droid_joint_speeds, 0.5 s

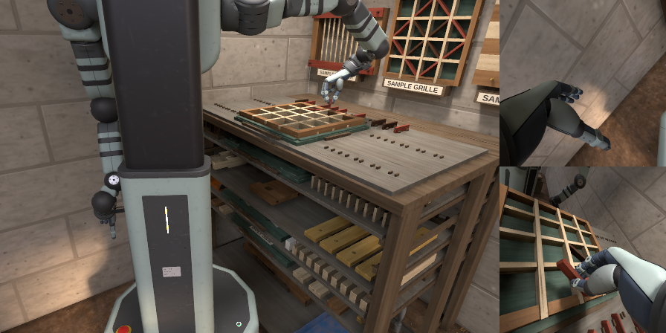R joints 126 66 -33 58 -69 -74 -77, 286 -539 923, -16 10 -98, 28 96 5, 3, tips 12 31 104, 20 46 106, 4 46 106, -8 36 47. L joints 24 1 9 53 34 66 42, 155 257 490, 7 3 -100, -90 -42 -8, 81, tips 13 10 103, 18 -89 104, 3 -89 105, -11 -90 102. Torso joints 768. Base. Camera -823 -126 1150, 91 -10 -40, -10 -99 3

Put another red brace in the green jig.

[-0.10, 0.00, -0.01, 0.01, -0.04, 0.00, -0.09, 1.00, 0.000, 0.000, 0.000, -0.001, -0.002, -0.002, 0.000, 0.000, 0.000, 0.000, 0.000, 0.000, 0.00, 0.00, 0.00, 0.00, 0.00, 0.00, 0.00, 0.00, 0.000, 0.000, 0.000, 0.000, 0.000, 0.000, 0.000, 0.000, 0.000, 0.000, 0.000, 0.000, 0.000, 0.000, 0.000, 0.000]
